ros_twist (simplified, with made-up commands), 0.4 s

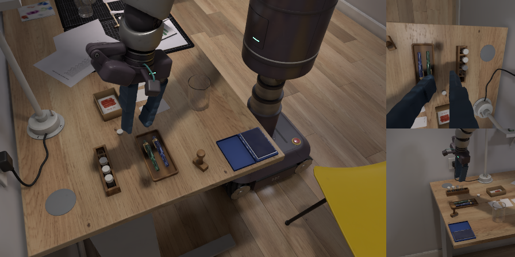R 687 312 170, 25 2 -97, 95 17 25, 32. Camera 755 815 724, -28 -59 -76, -91 41 1

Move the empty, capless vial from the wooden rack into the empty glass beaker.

twist: {linear: {x: 0.168, y: -0.096, z: -0.072}, angular: {x: 0.06, y: -0.04, z: -0.36}}
gripper: {position: 0.032}
